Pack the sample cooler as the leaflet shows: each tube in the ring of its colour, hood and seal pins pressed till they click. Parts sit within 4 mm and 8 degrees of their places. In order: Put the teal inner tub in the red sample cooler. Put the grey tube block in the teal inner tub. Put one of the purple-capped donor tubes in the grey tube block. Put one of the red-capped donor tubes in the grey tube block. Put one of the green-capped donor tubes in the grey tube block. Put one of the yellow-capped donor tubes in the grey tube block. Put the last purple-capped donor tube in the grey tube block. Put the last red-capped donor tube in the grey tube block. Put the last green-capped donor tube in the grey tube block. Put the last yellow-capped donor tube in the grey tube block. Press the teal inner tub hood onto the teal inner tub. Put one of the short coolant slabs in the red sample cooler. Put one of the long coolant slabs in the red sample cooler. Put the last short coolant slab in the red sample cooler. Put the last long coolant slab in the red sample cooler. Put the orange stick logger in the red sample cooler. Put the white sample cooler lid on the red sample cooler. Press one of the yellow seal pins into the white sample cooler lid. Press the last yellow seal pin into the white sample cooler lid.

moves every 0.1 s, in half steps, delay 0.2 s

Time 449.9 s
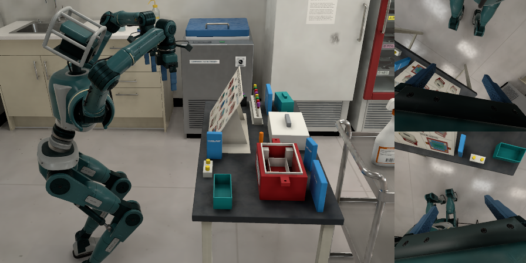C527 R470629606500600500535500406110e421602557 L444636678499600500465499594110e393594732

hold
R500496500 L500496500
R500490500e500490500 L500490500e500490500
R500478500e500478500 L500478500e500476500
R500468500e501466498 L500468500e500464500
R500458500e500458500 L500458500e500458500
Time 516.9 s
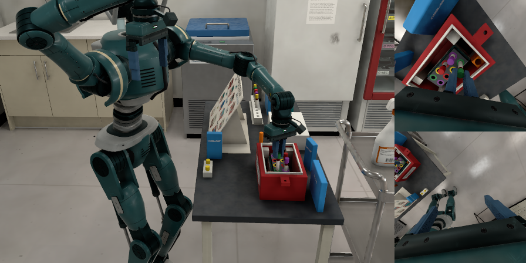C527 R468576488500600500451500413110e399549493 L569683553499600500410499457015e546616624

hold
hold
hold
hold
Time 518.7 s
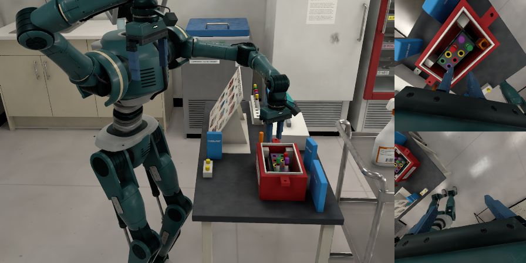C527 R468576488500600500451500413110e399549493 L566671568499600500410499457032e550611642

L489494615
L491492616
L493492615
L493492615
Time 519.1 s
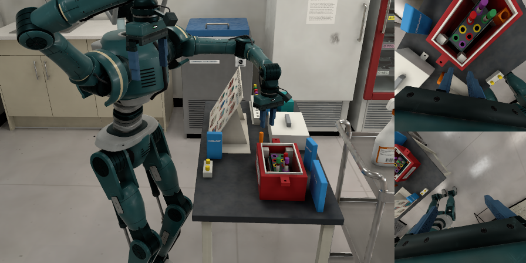C527 R468576488500600500451500413110e399549493 L564669592499600499410499457032e548609666

L495494616
L496496614
L498498615
L500500614
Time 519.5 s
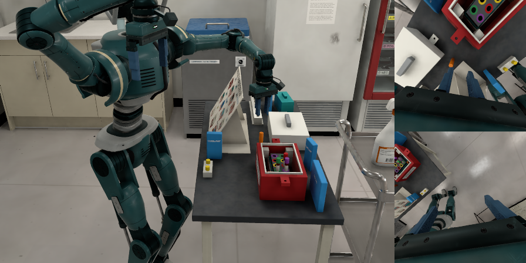C527 R468576488500600500451500413110e399549493 L563667616499600499410499457032e538607688

L502500615501500498500
L504500616
L507500615
L507500615502500501500e433492544
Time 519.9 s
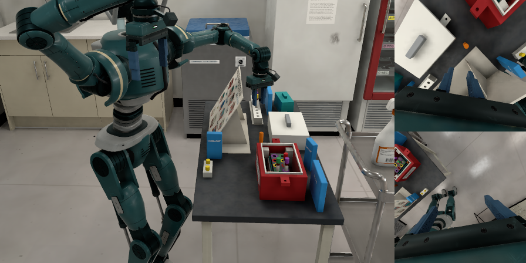C527 R468576488500600500451500413110e399549493 L563667640499600499410499457032e524605705

L509500615e438496538
L511500615e444496532
L512500614e451494527
L514500615e457496519
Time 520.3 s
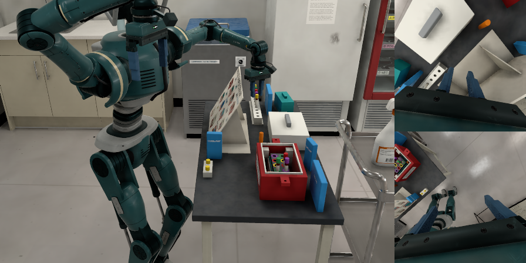C527 R468576488500600500451500413110e399550494 L565667664499600499410499457032e510603715

L516504611
L515512608
L516526602
L517542598
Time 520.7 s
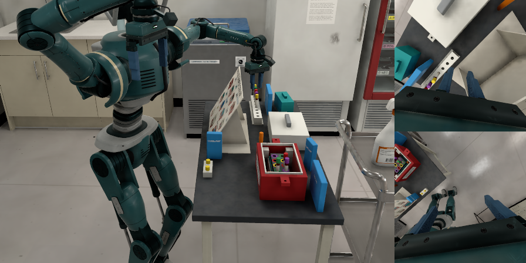C527 R468576488500600500451500413110e399549494 L568667688500600499410499457032e500601720

L518554597
L519558595
L517562578
L512568551
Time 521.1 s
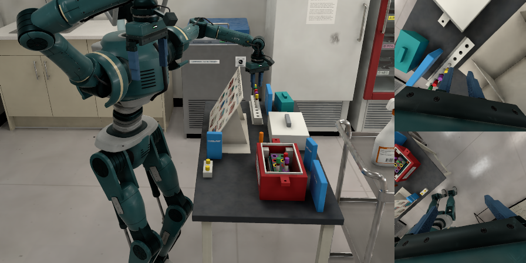C527 R468576488500600500451500413110e399549494 L572675709499600499410499457032e499601720

L508566524500502500500
L503554508
L500536500
hold
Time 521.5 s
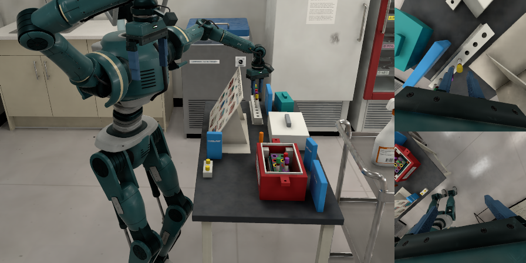C527 R468576488500600500451500413110e399549494 L574688721499600499410499457032e506603717

hold
L501500498
hold
hold
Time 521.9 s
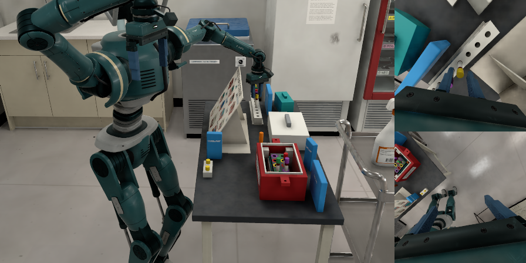C527 R468576488500600500451500413110e399549494 L574693721499600499409499458032e508603716

hold
L500500500500500500493
hold
L500500500500500500493
L500500500500500500493
L500500500500500500493
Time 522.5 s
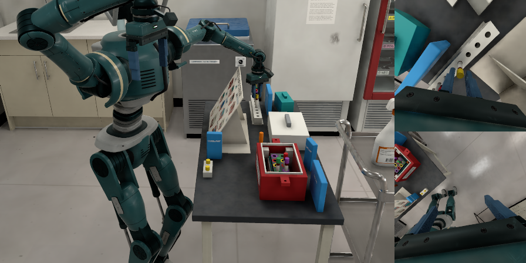C527 R468576488500600500451500413110e399549494 L574693721499600499409499458021e508603716

L500500500500500500493
hold
L500500500500500500494
L500490500500500500494
L500470500
L499450502
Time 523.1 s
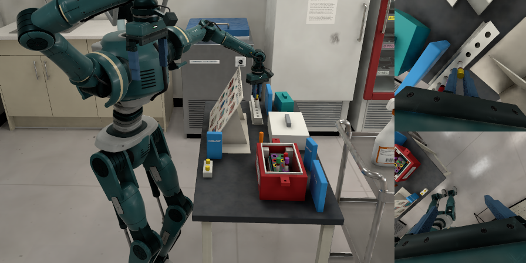C527 R468576488500600500451500413110e399549494 L574693721499600499409499458015e508603716

L499440502
L500434500e477500511
L500432500e477500511
L500432500e483500507
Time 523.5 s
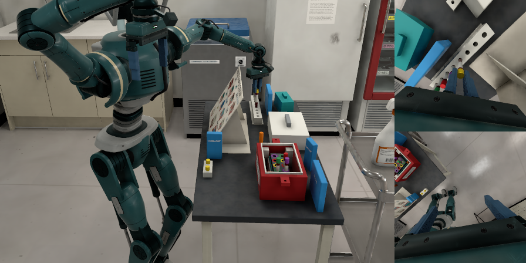C527 R468576488500600500451500413110e399549494 L574684721500600499409499458015e504602718

L498432499e488498505
L498434495
L499430488
L500438464
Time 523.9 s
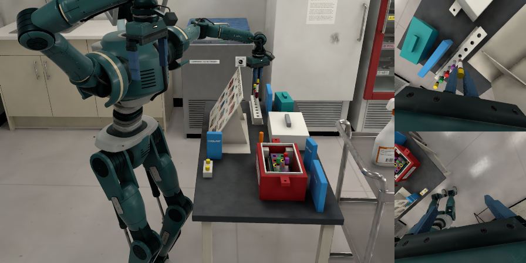C527 R468576488500600500451500413110e399549494 L574670721500600499409499458015e500602720

L500448433
L499466405
L499482392500498500500
L499494387
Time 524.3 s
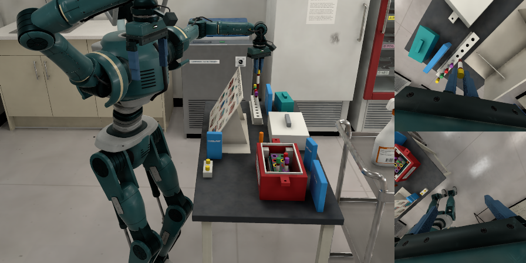C527 R468576488500600500451500413110e399549494 L574657714500600499409499458015e499601720

L499498387
L498498389
L498498389
L499498387
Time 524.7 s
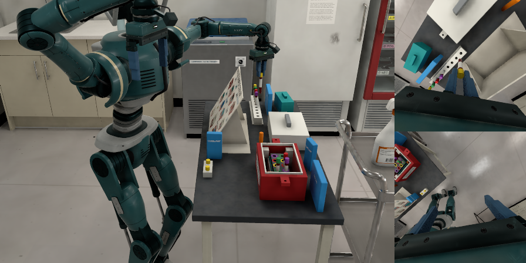C527 R468576488500600500451499413110e399549494 L574654691500600500410500457015e503601718

L497498386
L497498386
L499496387
L499496387e564504454
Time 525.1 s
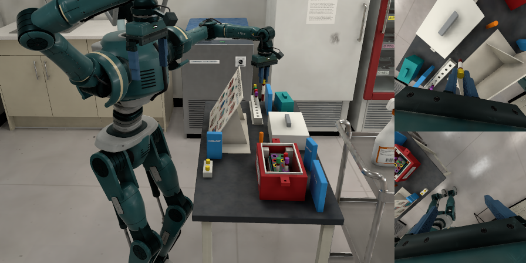C527 R468576488500600500451499413110e399549494 L573654667499600500410499457015e513602713

Re499498497 L499498387e563498447
L499498387
L499498387
L497496386498500499500
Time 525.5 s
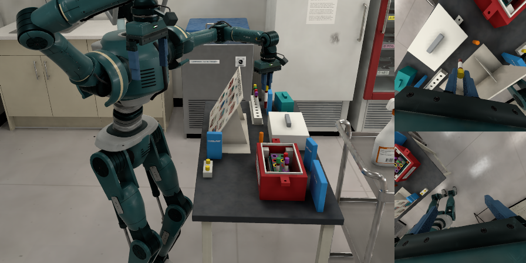C527 R468576488500600500451499413110e399549493 L572653644499600500410499457015e526603703

L496496388
L498496389e552496419
L499498387
L499496387
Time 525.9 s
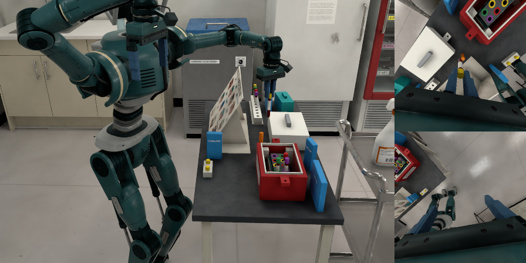C527 R468576488500600500451499413110e399549493 L571652620499600500410499457015e539604688

L497496386
L496496388
L496498388
L498500389
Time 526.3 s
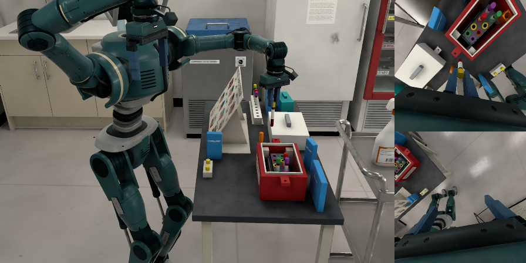C527 R469576488500600500451500413110e399550494 L571652597499600500410499457015e547604668

L499506387
L500520399
L499540419
L499560448
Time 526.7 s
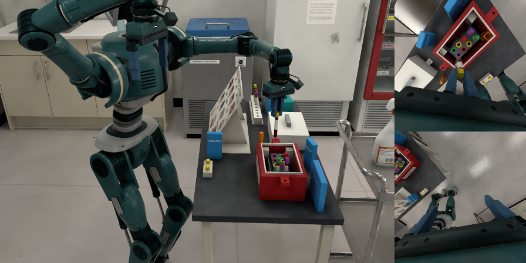C527 R468576488500600500451499413110e399550494 L570652573499600500410499457015e551604646

L501572476
L503570495
L502556501
L499536502
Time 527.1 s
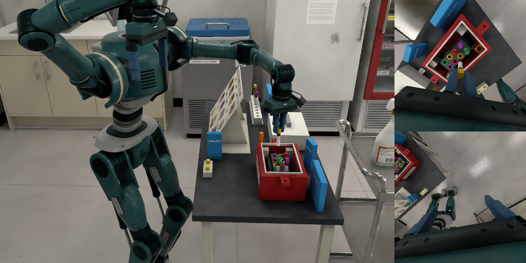C527 R468576488500600500451500413110e399550494 L569663561500600500410500457015e549608634

L499516502
hold
hold
hold
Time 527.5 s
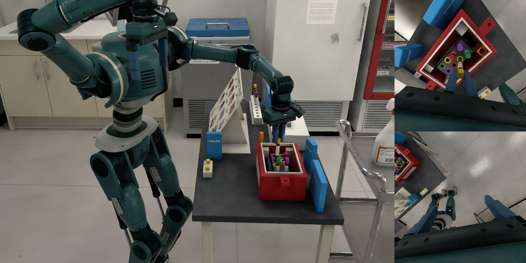C527 R468576488500600500451500413110e399550494 L569671561500600500410500457015e549612634

hold
L500508500
L500520500
L500530500
L500534500
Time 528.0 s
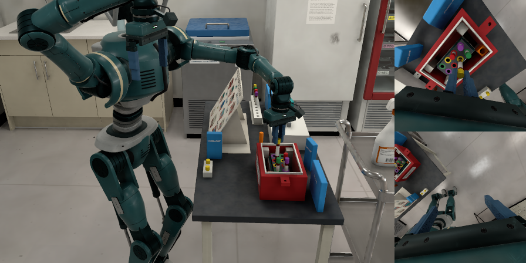C527 R468576488500600500451500413110e399550494 L569672561500600500410500457015e549612634

L500546500
L500554500
L500548500
L498536499
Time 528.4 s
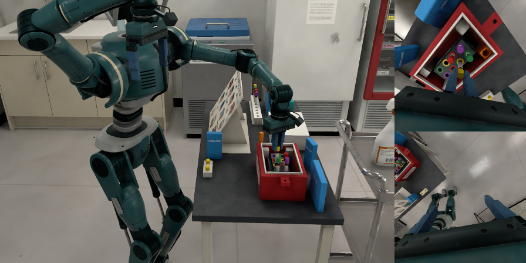C527 R468576488500600500451500413110e399550494 L569681561500600500410499457015e548616634

L498520499
hold
hold
hold
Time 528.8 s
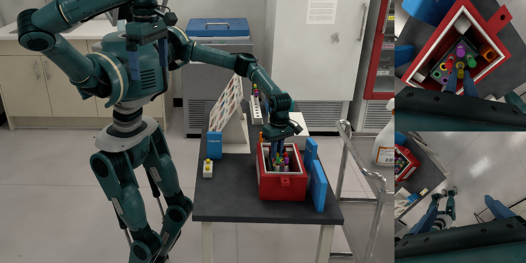C527 R468576488500600500451500413110e399550494 L569687561500600499410500457015e547620633

hold
L503502499500500500510
L503502499500500500509
hold
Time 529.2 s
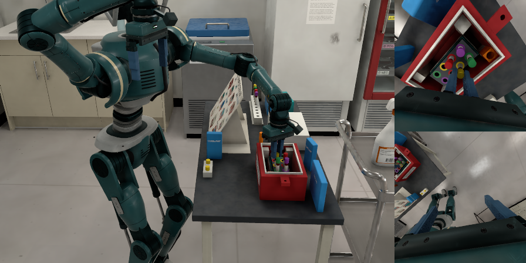C527 R468576488500600500451500413110e399550494 L569687561500600499410500457015e547620633

hold
L498496499
L500480500
L499458502500500500508
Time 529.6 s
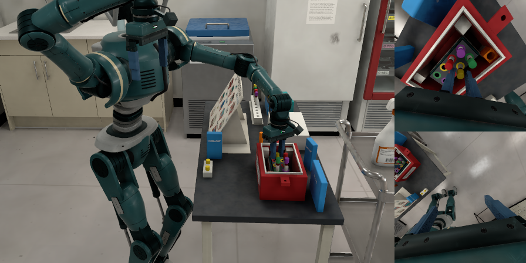C527 R468576488500600500451500413110e399550494 L569687561500600500410500457024e547620633

L497438514
L493430532
L490440564
L487460592
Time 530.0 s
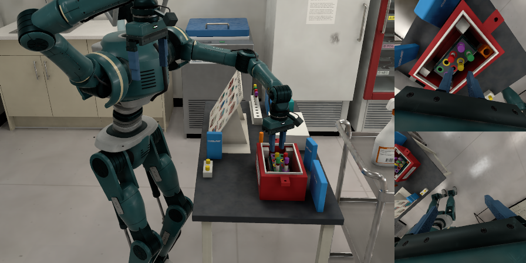C527 R468576488500600500451500413110e399550494 L569678563500600499410500457032e548616635

L485478609
L485486614
L486490616
L488492617e473482612
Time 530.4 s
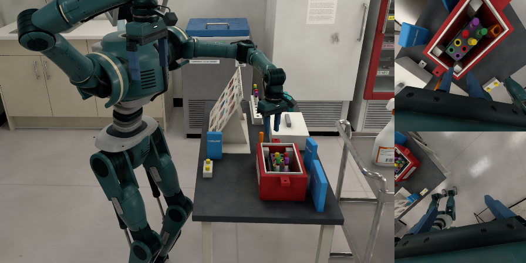C527 R469576488500600500451500413110e399550494 L566670582500600499410500457032e550612653

L491492616e465484605
L491490614
L493492615
L495494616
